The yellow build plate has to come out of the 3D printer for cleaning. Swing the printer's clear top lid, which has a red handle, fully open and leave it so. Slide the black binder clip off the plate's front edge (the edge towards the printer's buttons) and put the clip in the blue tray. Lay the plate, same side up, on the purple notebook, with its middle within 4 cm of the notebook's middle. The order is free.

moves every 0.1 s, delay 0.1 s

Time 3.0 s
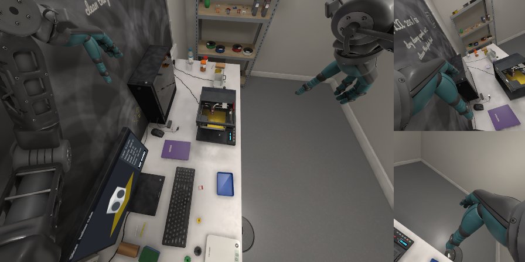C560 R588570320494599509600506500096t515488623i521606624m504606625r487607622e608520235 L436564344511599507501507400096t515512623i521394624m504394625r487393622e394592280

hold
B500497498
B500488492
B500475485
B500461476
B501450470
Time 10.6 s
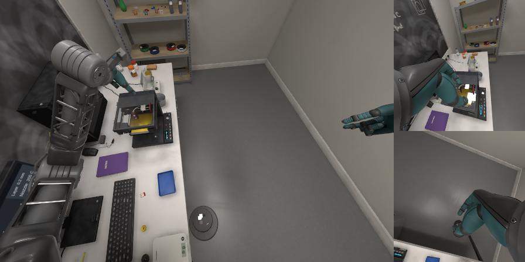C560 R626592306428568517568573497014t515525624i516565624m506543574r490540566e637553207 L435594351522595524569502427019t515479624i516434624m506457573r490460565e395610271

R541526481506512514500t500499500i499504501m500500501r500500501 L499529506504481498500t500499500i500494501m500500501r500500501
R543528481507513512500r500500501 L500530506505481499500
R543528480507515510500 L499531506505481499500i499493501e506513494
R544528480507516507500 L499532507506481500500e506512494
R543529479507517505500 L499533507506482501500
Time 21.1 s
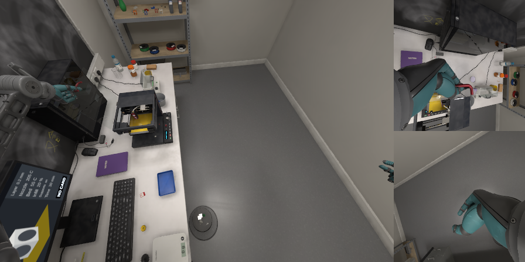C560 R680625284456546578556581484017t515524624i515569625m506543575r490540566e636580174 L355616375538541583562422510000t509454621i517451624m506455563r490457555e363584248

L494500500t500499500i500501500e498493499
L494501500t500502500i500499500
L494502500t501504500i500497499
L495501495t504511501i499491499m500501503r500501503
L493498487t507514502i499488499m500503504r500502506
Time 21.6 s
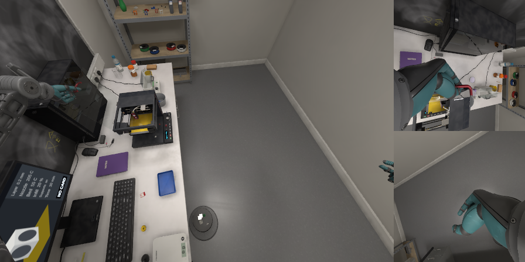C560 R680625284456545578556581484017t515524624i515569625m506543575r490540566e636580174 L353616375537540584562422509000t507458622i517447625m506455563r490457556e362582247

L491493481t508515502i498489500m500501507r500503507
L491490479t508512502i499495501m500500503r500502506
L495481479t503503501m500500502r500501505
L500467478t500497501i500501501m500500502r500500503
L506457474t498495500
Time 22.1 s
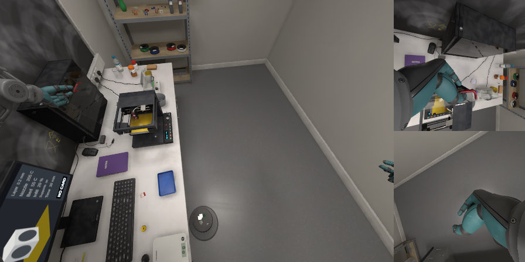C560 R680625284456545578556581484017t515524624i515569625m506543575r490540566e636580174 L350610366537541583563423510013t517474624i515435625m507457569r490460565e358573237

L511458467i500501500m500500502
L516469459m500500502
L519484452m500500502
L521496446m500500502e503455448
L521500444m500500502
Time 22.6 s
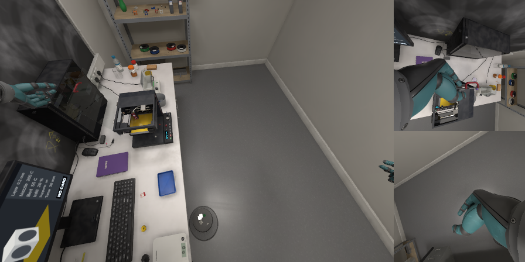C560 R680625284456545578556581484017t515524624i515569625m506543575r490540566e636580174 L356595347537541584563423510008t515470624i515436626m507457572r490460565e356553216

L519498448499501501500
L516495457496503504500
L513492468493506507500m499499501
L510490478490509510500
L507490484488510512500
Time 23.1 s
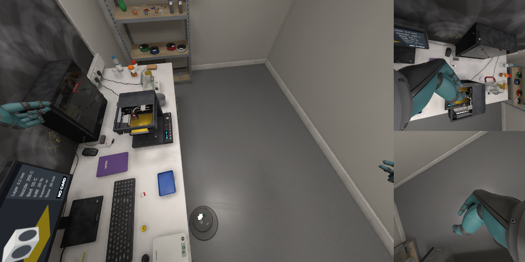C560 R680625284456545578556581484017t515524624i515569625m506543575r490540566e636580174 L365593325538548579568428511008t515470624i515436626m506457574r490460565e360541200

L506490486487511514500
L506490486487510514500
L507489486488510513500
L507489487488510513500
L507489487488510513500
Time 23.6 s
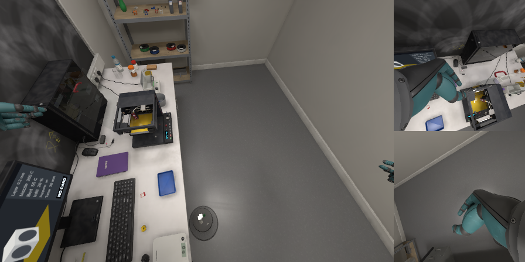C560 R680625284456545578556581484017t515524624i515569625m506543575r490540566e636580174 L368589317536572560585448511009t515470624i515436626m506456574r490460565e362536201

L507489487488510513500
L507488487488510513500
L507488487488510514500
L507489487488510514500
L508490487487510513500
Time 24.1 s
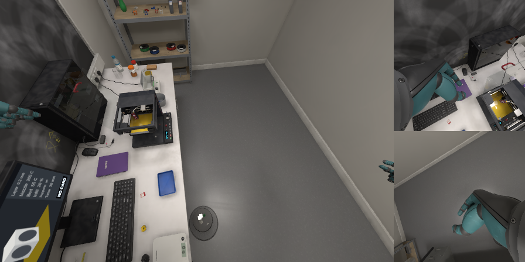C560 R680625284456545578556581484017t515524624i515569625m506543575r490540566e636580174 L371584309525589537596472504009t515470624i515436626m506456574r490460565e364531203

L508489487487510513500
L506491490490508510500
L503496494
L501500498499501501500
L500500500
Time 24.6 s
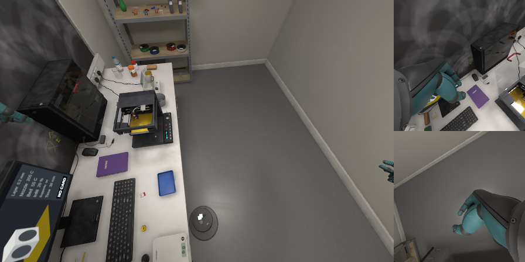C560 R680625284456545578556581484017t515524624i515569625m506543575r490540566e636580174 L373581304514597520599487496009t515470624i515436626m506456574r490460565e366527205

hold
L500500500500500500500
L500500500 B500501504
B500501512
B500500522
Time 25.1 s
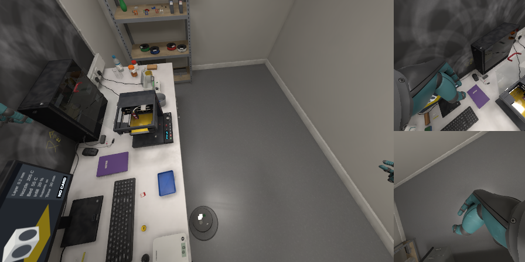C560 R680625284456545578556581484017t515524624i515569625m506543575r490540566e636580174 L374581304513597520599487495009t515470624i515436626m506456574r490460565e366527205

B500500531
B500500539
B500501547
B500501555
B500501562
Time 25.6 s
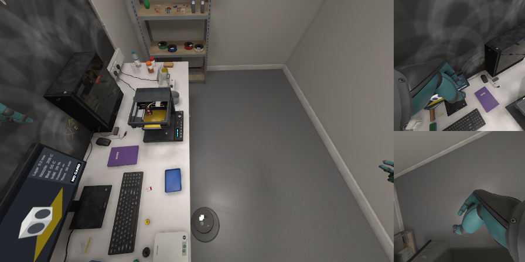C560 R680625284456545578556581484017t515524624i515569625m506543575r490540566e636580174 L373581304514597521599487495009t515470624i515436626m506456574r490460565e366527205

B499501569
B500501575
B500501580
B500501583
B500501586
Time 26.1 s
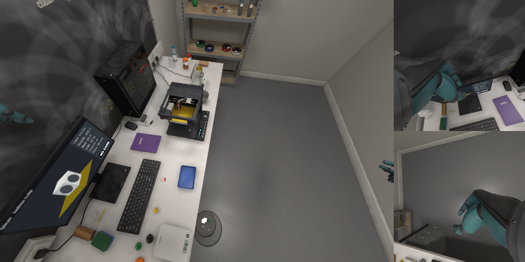C560 R680625284456545578556581484017t515524624i515569625m506543575r490540566e636580174 L374581304514597521599487495009t515470624i515436626m506456574r490460565e366527205

B500501588
B500501590
B500501590
B501501590
B501502588
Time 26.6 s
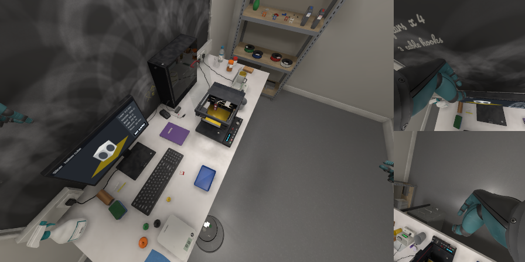C560 R680625284456545578556581484017t515524624i515569625m506543575r490540566e636580174 L373581304514597521599487495009t515470624i515436626m506456574r490460565e366527205

B500502585
B500501581
B501500577
B501500572
B500501566
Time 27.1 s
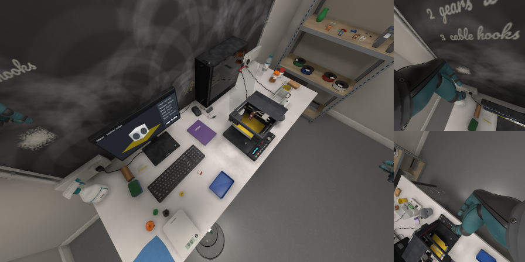C560 R680625284456545578556581484017t515524624i515569625m506543575r490540566e636580174 L374581304514597521599487495009t515470624i515436626m506456574r490460565e366527205

B500501559
B501501551
B501500543
B500500535
B500500526
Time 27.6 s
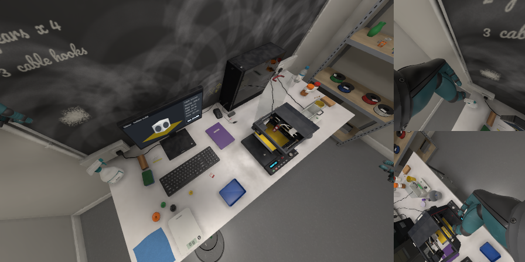C560 R680625284456545578556581484017t515524624i515569625m506543575r490540566e636580174 L374581304514597521599487495009t515470624i515436626m506456574r490460565e366527205

B500500517
hold
hold
hold
hold
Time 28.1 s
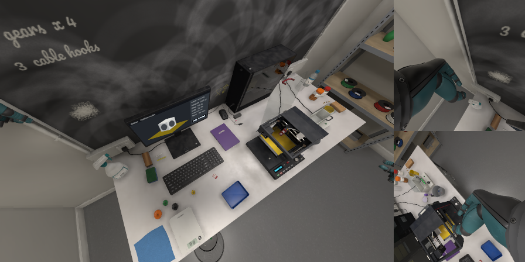C560 R680625284456545578556581484017t515524624i515569625m506543575r490540566e636580174 L373581304514597520599487495009t515470624i515436626m506456574r490460565e366527205

hold
hold
R500502500 L500502500
R500506500e500506500 L500506500e500506500
R500511500e500512500 L500511500e500512500
R500516500e500518500 L500516500e500518500
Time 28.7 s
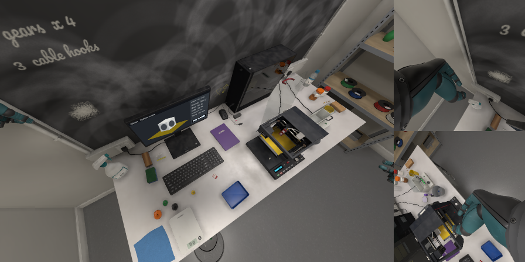C560 R680626284456545578556581484017t515524624i515569625m506543575r490540566e636580174 L373581304514597520599487495009t515470624i515436626m506456574r490460565e366527205

R500520500e500520500 L500520500e500520500
R500525500e500522500 L500525500e500522500
R500529500e500522500 L500529500e499524500
R500526500e500522500 L500526500e500523500
R500524500e500523500 L500524500e500523500
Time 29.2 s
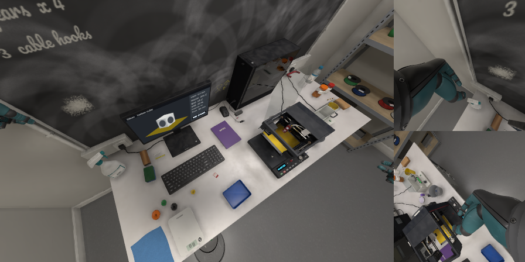C560 R680627284456546578556581484017t515524624i515569625m506543575r490540566e636580174 L373583304513597520599487495009t515470624i515436626m506456574r490460565e366528205

R500522500e500523500 L500522500e500523500
R500523500e500523500 L500523500e500523500
R500523500e500523500 L500523500e500523500
R500522500e500523500 L500522500e500523500
R500523500e500523500 L500523500e500523500
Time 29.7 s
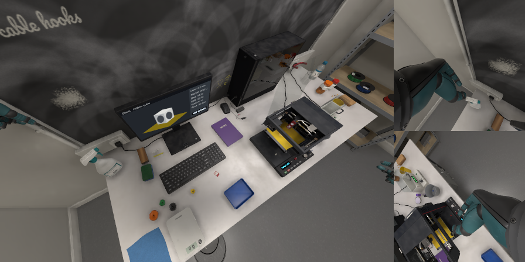C560 R680627284456545578556581484017t515524624i515569625m506543575r490540566e636580174 L373582304513597520599487495009t515470624i515436626m506456574r490460565e366528205

R500521500e500523500 L500522500e500523500
R500523500e500523500 L500523500e500523500
R500521500e500523500 L500522500e500523500
R500523500e500523500 L500523500e500523500
R500523500e500523500 L500524500e500523500
